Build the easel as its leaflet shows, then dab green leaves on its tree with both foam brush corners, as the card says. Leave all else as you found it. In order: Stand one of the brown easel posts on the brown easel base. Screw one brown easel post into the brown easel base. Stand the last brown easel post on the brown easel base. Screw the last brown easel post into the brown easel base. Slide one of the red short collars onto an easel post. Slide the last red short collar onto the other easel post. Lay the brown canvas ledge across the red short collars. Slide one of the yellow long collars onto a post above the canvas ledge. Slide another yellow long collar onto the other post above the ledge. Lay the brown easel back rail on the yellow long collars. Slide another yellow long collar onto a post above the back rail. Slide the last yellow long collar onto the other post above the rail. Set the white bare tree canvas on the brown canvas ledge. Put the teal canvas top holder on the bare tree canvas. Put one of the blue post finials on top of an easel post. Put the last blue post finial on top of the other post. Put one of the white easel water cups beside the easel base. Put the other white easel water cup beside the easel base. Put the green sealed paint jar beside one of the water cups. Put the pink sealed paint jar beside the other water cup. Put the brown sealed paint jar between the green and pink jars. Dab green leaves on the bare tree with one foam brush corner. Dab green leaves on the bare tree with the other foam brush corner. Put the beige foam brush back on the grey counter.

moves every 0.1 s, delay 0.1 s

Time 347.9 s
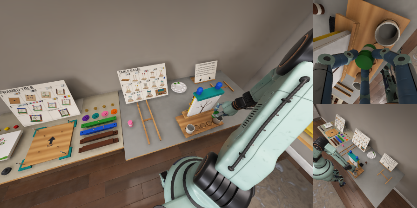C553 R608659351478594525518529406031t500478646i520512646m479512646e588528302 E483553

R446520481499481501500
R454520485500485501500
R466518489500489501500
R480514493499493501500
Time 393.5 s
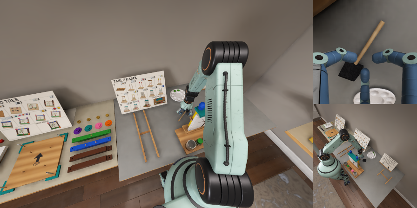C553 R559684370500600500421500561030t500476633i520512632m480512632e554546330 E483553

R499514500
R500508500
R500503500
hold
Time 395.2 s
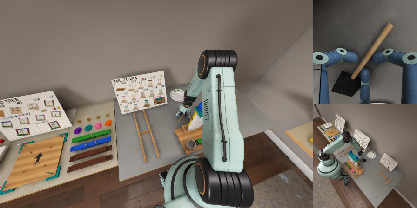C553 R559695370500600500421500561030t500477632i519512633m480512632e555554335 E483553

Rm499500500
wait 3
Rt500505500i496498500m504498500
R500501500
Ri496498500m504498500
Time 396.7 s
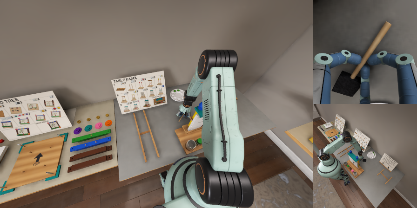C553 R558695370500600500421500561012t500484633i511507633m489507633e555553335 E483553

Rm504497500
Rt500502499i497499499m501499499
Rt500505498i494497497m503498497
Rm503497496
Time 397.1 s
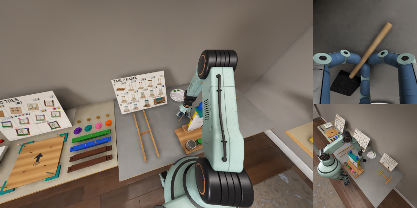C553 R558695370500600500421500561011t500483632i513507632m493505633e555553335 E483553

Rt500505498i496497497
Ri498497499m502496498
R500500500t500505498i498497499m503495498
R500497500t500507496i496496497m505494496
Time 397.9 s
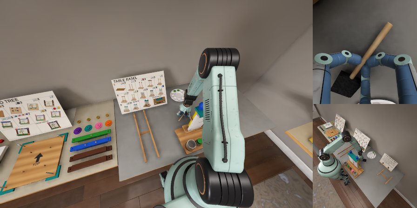C553 R559692370500600500421500561005t500485632i508506630m494505631e554551333 E483553

R500484500
R500490500
hold
hold
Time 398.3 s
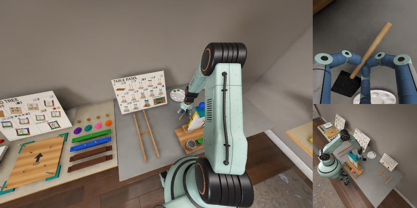C553 R558686370500600500421499561005t500485632i508505631m494505632e554546330 E483553

hold
Rt500508495i497495497m504492495
R500498501500502501500
R500494502502506502500
R500489506504511504500
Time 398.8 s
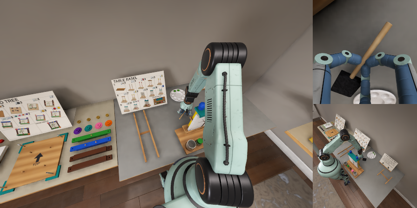C553 R558685370499600500421499562005t500485633i508505631m494505632e554546330 E483553

R499484513506516508500
R500483521506520511500
R501483527506522513500i498496498
R500484530506524514500
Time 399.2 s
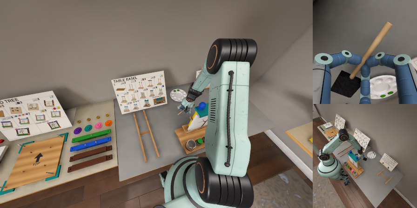C553 R558679376489599509438486578005t500485633i508505631m494505632e558542327 E483553

R501485532505525514500
R501486531504525514500
R501487530504525515500
R501487529504524515500
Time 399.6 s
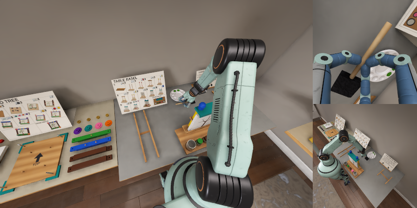C553 R558672389475594523475471593005t500485633i508505631m494505632e562542327 E483553

R501488528503524515500t500508494m503491495
R501489528502524516500
R501490528501523517500
R501490528501523517500t500509494i499496499
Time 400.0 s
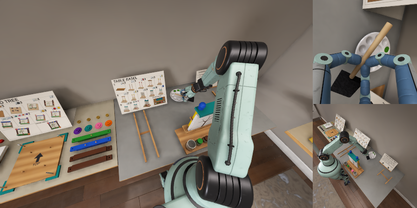C553 R558666403465586537518467593005t500485632i508505631m494504631e566544328 E483553

R500491528501523517500
R500491527501522518500
R501491528501522519500
R501492528501522519500
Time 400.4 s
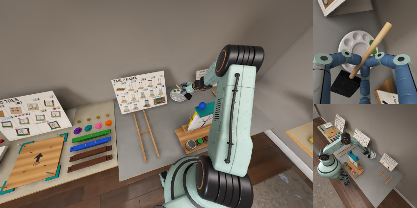C553 R558662415458575551556477579005t500485632i508505631m494504631e568548330 E483553

R501493529501521519500
R500493529501520520500
R499494530501520521500
R499495531501520521500
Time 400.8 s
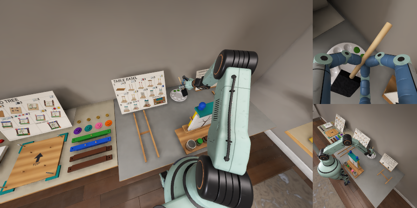C553 R558658429457562565582498557005t500485632i508505631m494504631e569554333 E483553

R499495532502520521500i500495499m503492496
R498497532503520521500
R497501532504519521500
R497506530505517520500
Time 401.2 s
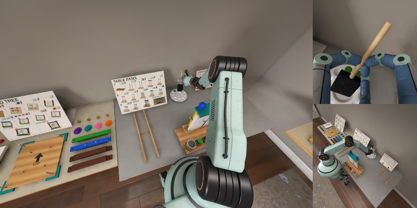C553 R557655443460547579592527530005t500485632i508505631m494504632e568561337 E483553

R496512525505516518500
R496514517504512514500
R497512507503507510500
R498508502502504506500
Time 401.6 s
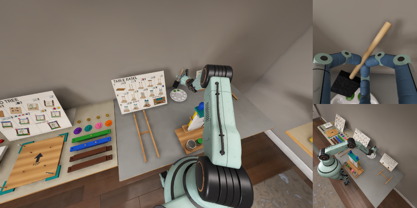C553 R557658454469532589586550512005t500485632i508505631m494504632e565573342 E483553

hold
R500501500501500501500
hold
R500501499
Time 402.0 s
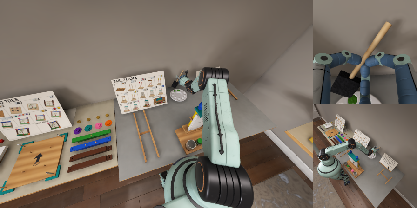C553 R556660455470529591583555510005t500485632i508505631m494504632e564576343 E483553

hold
R500500499500501499500
R501499498501502499500
R501499498502502499500
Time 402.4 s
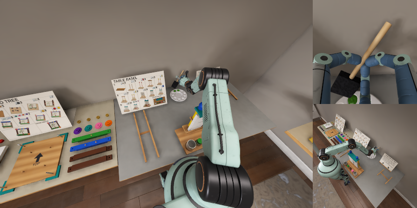C553 R556661455470529591583555510005t500485632i508505631m494504632e564576343 E483553

hold
R500511499
R500531500
R500534500
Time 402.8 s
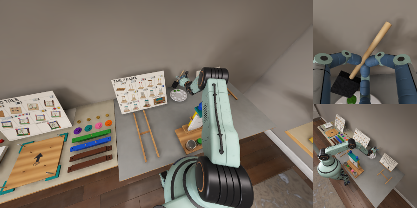C553 R557662454472527592584554509005t500485632i508505631m494504632e564577343 E483553

R500517500
hold
R500500499
R500489500
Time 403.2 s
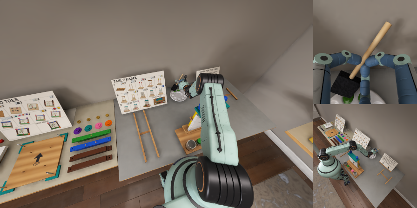C553 R557671454472527592584554510005t500485632i508505631m494504632e564585345 E483553

R500469500
R499466500500499498500
R498483499501497494500
R496496499503495489500
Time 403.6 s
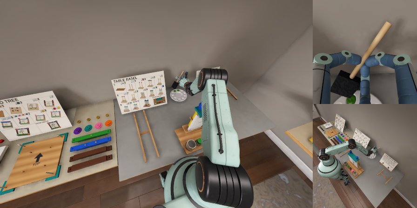C553 R556662454472527592584553510005t500485632i508505631m494504632e564576343 E483553

R495499499506493483500
R493499498507491478500
R491499498508490475500
R490498498508490473500
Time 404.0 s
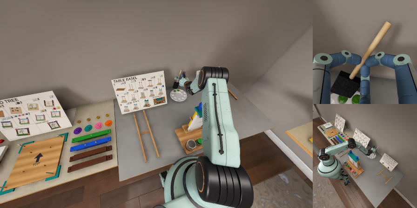C553 R554660453470528591593529522005t500485632i508505631m494504632e563575343 E483553

R491498497508489472500
R491498497508489473500
R491499497509489473500
R491499498508490474500
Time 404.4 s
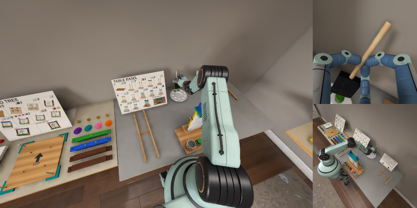C553 R550659452467529590591486538005t500485632i508505631m494504632e562573342 E483553

R492498498507491478500
R494498498505493483500
R497499499503495488500
R498500499502497493500
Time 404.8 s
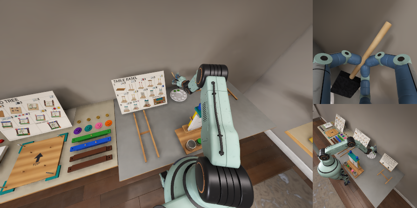C553 R546658451465531589575452546005t500485632i508505631m494504632e560571342 E483553

R499500500501499497500
R500511500
R500531500
R500534500
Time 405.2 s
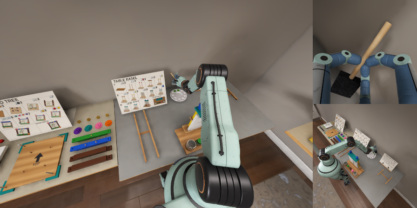C553 R546659451465531588570446547005t500485632i508505631m494504632e560572342 E483553

R500517500
hold
hold
R500489500
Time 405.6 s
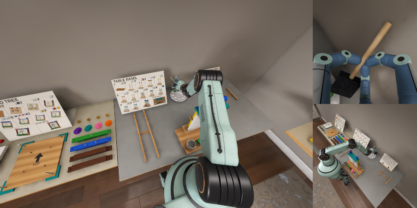C553 R546669451465531588570446547005t500485632i508505631m494504632e560580344 E483553

R500469500
R500466500
R500482500
hold
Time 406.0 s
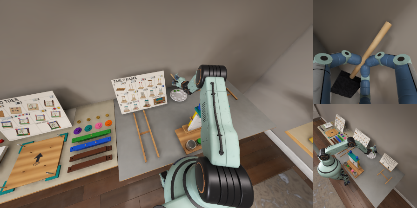C553 R546659451465531588570446547005t500485632i508505631m494504632e560572342 E483553

hold
hold
R500491500
R500481500
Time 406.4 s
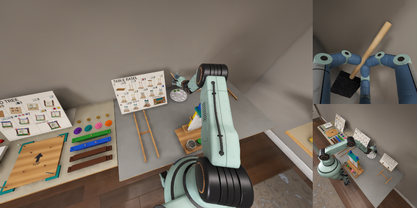C553 R546658451465532588570447547005t500485632i508505631m494504632e560571342 E483553

R500470500
R500460500
R500451500
R500444500
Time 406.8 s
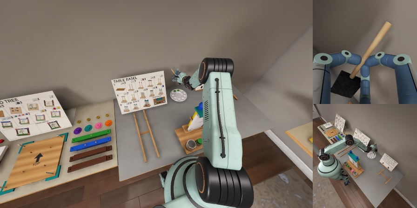C553 R546646451465531588570446547005t500485632i508505631m494504632e559561338 E483553

R500442500
R500443500
R500450501
R500458501
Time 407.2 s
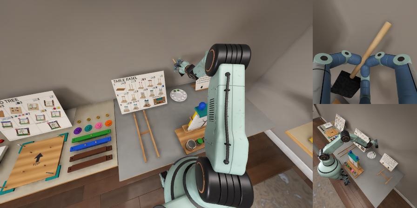C553 R546621451465532588570447547005t500485632i508505631m494504632e558545330 E483553

R500470501
R500480500
R500490500
hold
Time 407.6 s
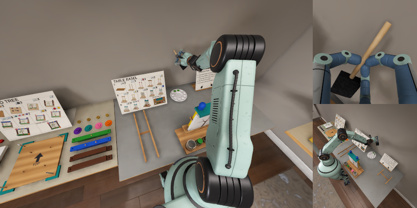C553 R546607451465532588570446547005t500485632i508505631m494504632e558538324 E483553

hold
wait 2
B499499500
B496495500
B492490500
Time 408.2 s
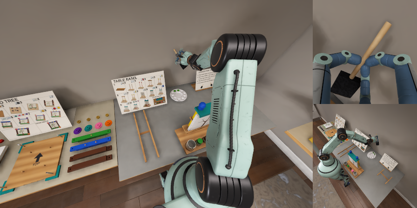C553 R546606451465532588570447547005t500485632i508505631m494504632e558538324 E483553

B487484500
B483480501
B480475501
B477472501
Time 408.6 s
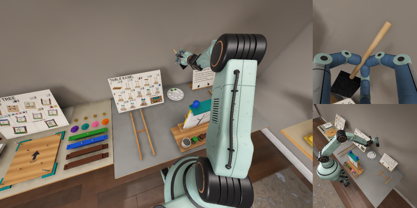C553 R546606451465532588570447547005t500485632i508505631m494504632e556538325 E483553

B474469501
B472467501
B471465501
B470464501
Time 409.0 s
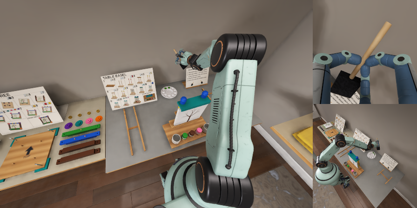C553 R546606451465532588570447547005t500485632i508505631m494504632e555538325 E483553

B470464501
B471465500
B473467500
B475469501
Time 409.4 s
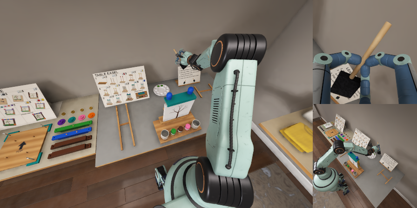C553 R546606451465531588570447547005t500485632i508505631m494504632e555538325 E483553

B478473501
B480476501
R499500500 B484481501
B487485500
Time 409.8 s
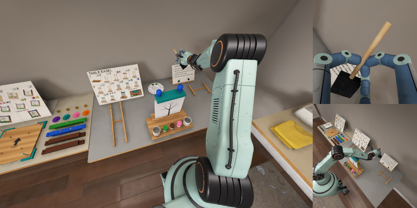C553 R546606451465531588570447547005t500485632i508505631m494504632e556538325 E483553

B492490500
B496495500
hold
hold
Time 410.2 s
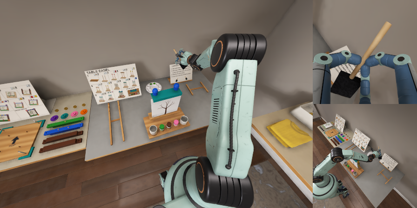C553 R546606451465531588570447547005t500485632i508505631m494504632e557538324 E483553

hold
hold
R502501490
R502502478
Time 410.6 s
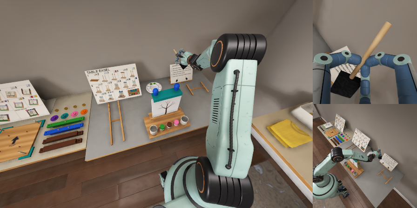C553 R546606450465532588570447547005t500485632i508505631m494504632e557538324 E483553

R504503465
R505505453
R506506444
R507507439500497500500
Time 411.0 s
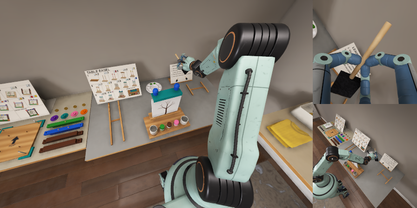C553 R548608433465531588570446546005t500485632i508505631m494504632e558531316 E483553

R507507437501488499500
R508507437502479498500
R508508437502474497500
R507508438503472497500
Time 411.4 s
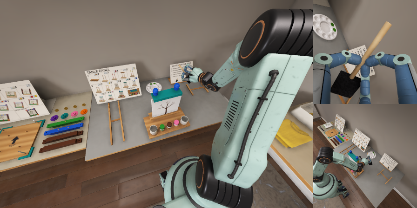C553 R551611405449530581558443558005t500485632i508505631m494504632e563523307 E483553

R506508437504471497500
R505509438504471497500
R500511438505470498500
R495512438505470498500
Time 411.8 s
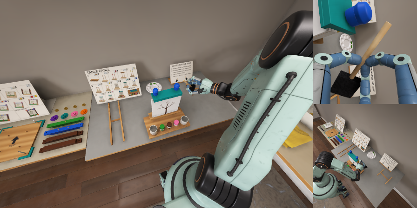C553 R553615377422529555527436572005t500485632i508505631m494504632e574523303 E483553

R489513441505471499500
R482514443505470499500
R474516447505471500500
R468517449505471500500
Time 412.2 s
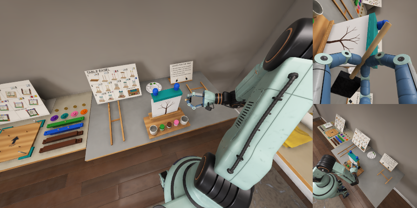C553 R546620350406528521495430571005t500485632i508505631m494504632e579526305 E483553

R462518453505472501500
R458518457505473501500
R456518461504475501500
R457518465504478501500
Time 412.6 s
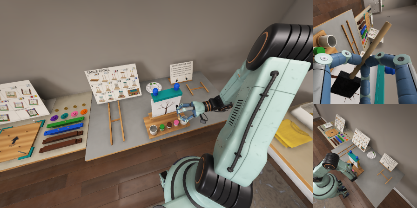C553 R529628329405526485470424558005t500485632i508505631m494504632e575530312 E483553

R463515474503482501500
R471511483502486501500
R481507495501492501500
R490503504501496500500
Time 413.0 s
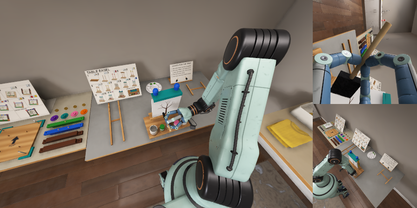C553 R514634318410525464459421546005t500485632i508505631m494504632e564534319 E483553

R496501505
hold
hold
hold
R500501502499501501500
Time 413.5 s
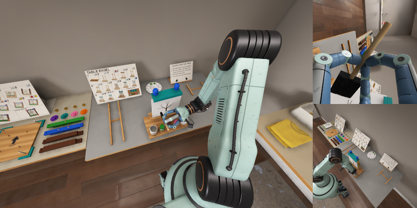C553 R513634320411526462458421545005t500485632i508505631m494504632e561535321 E483553

R499501507499502502500
R494501523
R489501535
R491501524
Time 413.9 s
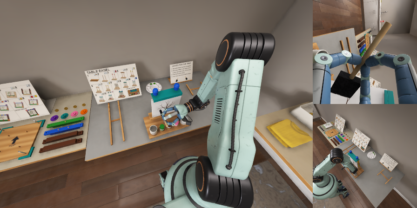C553 R511635327410524463460421546005t500485632i508505631m494504632e560537323 E483553

R497500508
hold
R502500497
R506500481
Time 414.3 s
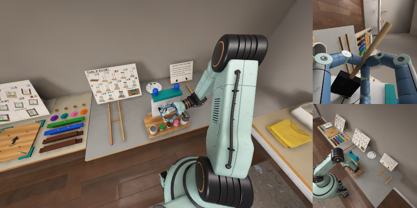C553 R509635331410524463460421546005t500485632i508505631m494504632e559539324 E483553

R510500467
R508499475
hold
hold
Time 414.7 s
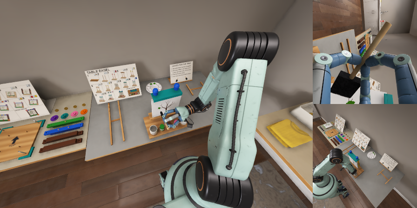C553 R512635321410524464461421546005t500485632i508505631m494504632e562536322 E483553

R499500501500499500500
R500500500
hold
R501500500
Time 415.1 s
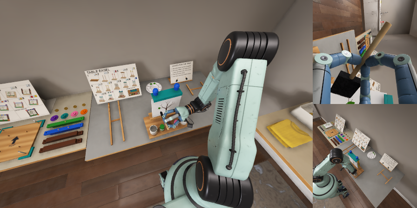C553 R512635321410524463460421546005t500485632i508505631m494504632e562536322 E483553

R509493503
R521484507
R527479508500499500500
R526479509
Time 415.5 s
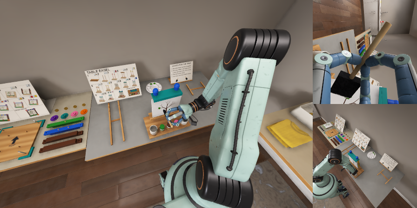C553 R517631322410524463460421546005t500485632i508505631m494504632e564534319 E483553

R512486521
R495495535
R490500528
R495501512
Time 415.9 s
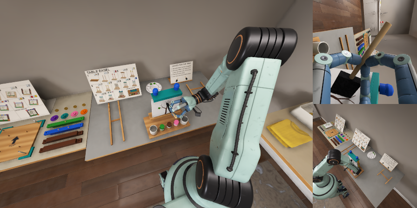C553 R522625333411524462459421545005t500485632i508505631m494504632e565533318 E483553

hold
R501500498
R505500484
R510499468
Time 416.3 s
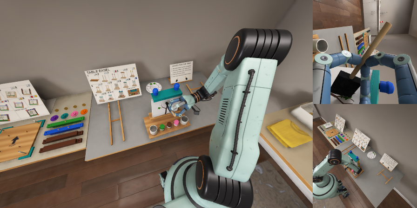C553 R521625334411524462460421546005t500485632i508505631m494504632e565534319 E483553

R505493470
R494486486
R487489511
R486496533
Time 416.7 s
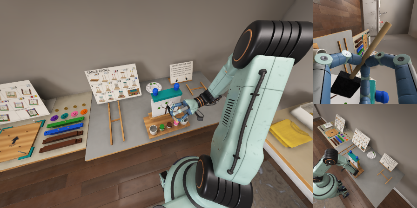C553 R521621325410524463460421546005t500485632i508505631m494504632e565529314 E483553

R491500529
R497500512
hold
R500500498
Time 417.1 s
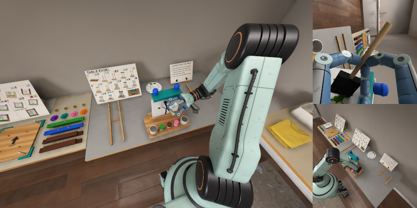C553 R518621334411524462460421546005t500485632i508505631m494504632e562531316 E483553

R505500484
R511500468
R517499475
R519498495
